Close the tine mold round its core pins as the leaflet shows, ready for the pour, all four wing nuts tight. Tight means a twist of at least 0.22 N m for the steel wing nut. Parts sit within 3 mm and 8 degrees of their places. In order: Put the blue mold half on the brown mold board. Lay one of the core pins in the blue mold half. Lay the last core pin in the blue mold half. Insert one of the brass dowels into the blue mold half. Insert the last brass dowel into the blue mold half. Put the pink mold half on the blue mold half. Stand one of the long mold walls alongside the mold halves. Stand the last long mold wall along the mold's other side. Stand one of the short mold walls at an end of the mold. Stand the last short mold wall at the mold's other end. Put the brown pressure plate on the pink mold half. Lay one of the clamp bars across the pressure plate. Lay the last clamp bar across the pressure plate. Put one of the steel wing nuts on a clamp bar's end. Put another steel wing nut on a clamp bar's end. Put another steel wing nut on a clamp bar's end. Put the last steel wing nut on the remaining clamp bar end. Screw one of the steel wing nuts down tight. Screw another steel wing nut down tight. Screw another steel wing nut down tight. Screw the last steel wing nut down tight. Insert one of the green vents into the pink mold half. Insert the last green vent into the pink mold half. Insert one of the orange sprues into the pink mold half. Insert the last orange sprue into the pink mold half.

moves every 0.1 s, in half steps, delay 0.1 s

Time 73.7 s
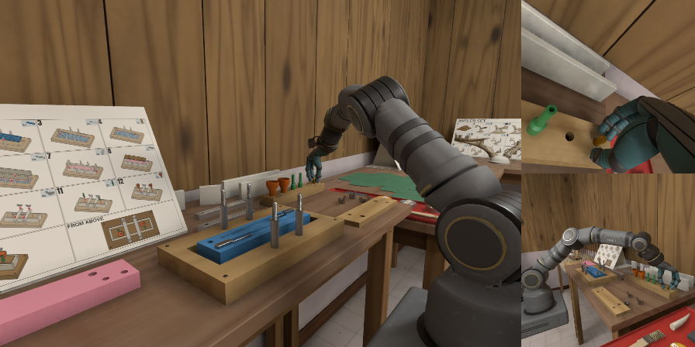C510 R545549493500600500469500595019t512524604i520556605m505555605e554496391

Rt501502501i500497500m501498501
Rt501504501i500495500m501496501
Ri500494500m500495500
Rt500505500i500494500m500494500
Rt500506500i500494500m500494500
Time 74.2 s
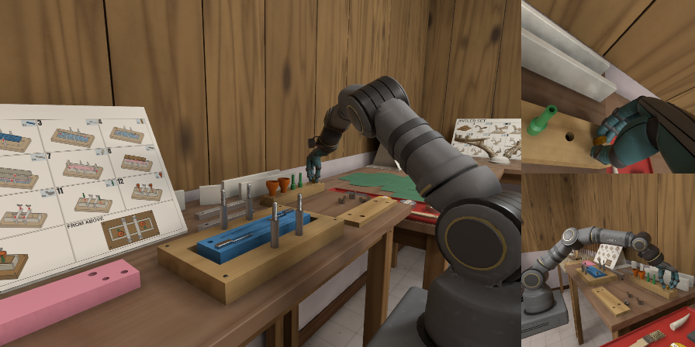C510 R545549493500600500469500595011t513527605i520550606m505551605e554496391

Rt500506500i500494500m500495500
Rt500506500i500494500m500494500
Rt500504499i500497499m500498499
Rt501508497i499496498m500497498
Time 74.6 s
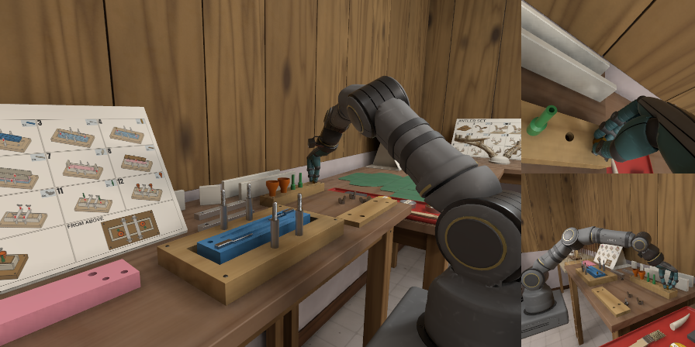C510 R545549493500600500469500595002t513531606i521545606m506546607e554496391

Rt501510496m499496497
hold
Rt501508497
R500496500t500506498i498496498
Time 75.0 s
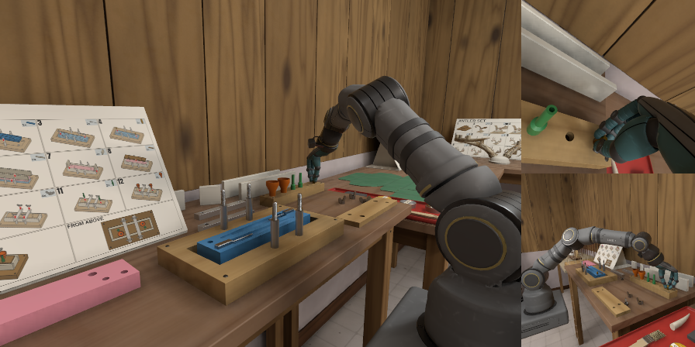C510 R545549493500600500469500595000t513533604i521545606m505546606e554496391

R500478500
R498456498
R495430491
R488416477
